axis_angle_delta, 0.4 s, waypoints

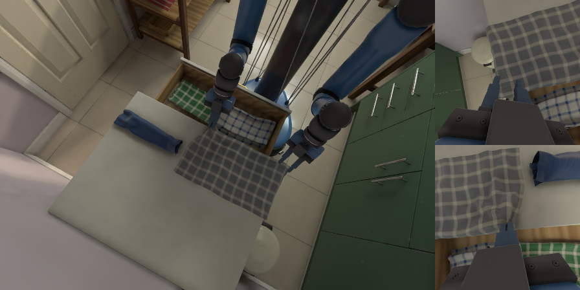R 479 -157 828, 53 4 -84, 8 -100 0, 2. L 507 145 870, 49 -5 -87, -38 -91 -16, 30. Base. Camera 765 -55 1521, -30 -6 -95, -45 89 8

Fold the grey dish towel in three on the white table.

right position: 0.0 0.0 0.0; rotation: -0.99 -0.11 0.01 0.2; gripper: 0.0
left position: 1.8 -2.3 0.8; rotation: 0.46 0.00 -0.89 16.6
base: 0.0 0.0 0.0
